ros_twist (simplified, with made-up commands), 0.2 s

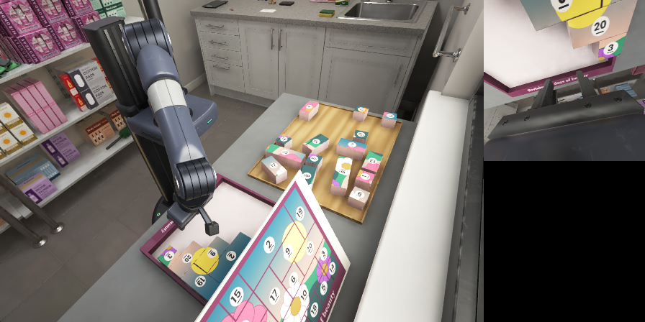R 461 -336 86, -39 1 -92, -4 -100 0, 48. Base. Camera 843 -542 653, -46 55 -69, 82 56 -10

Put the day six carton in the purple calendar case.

twist: {linear: {x: 0.129, y: 0.239, z: 0.007}, angular: {x: -0.04, y: -0.35, z: -0.04}}
gripper: {position: 0.048}
cmd_vel: {linear: {x: 0.000, y: 0.000}, angular: {z: 0.00}}
